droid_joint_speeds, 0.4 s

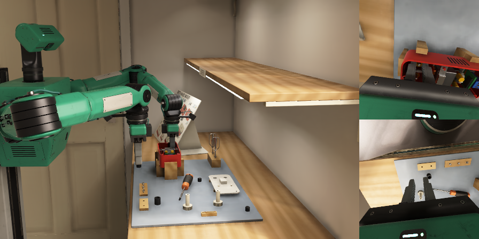R joints 115 61 -105 123 -76 89 -129, 467 -278 185, 0 1 -100, -16 99 1, 20. L joints 103 38 -109 104 -83 77 -111, 570 166 84, -1 0 -100, 9 -100 0, 14. Torso joints 607. Base. Camera 595 -1499 577, 0 98 -21, 100 -1 -1

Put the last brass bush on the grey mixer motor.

[0.00, 0.00, 0.00, 0.00, 0.00, 0.00, 0.00, 0.82, -0.03, 0.00, -0.01, 0.00, -0.03, -0.02, 0.01, 1.00, 0.000, 0.000, 0.000, 0.000]
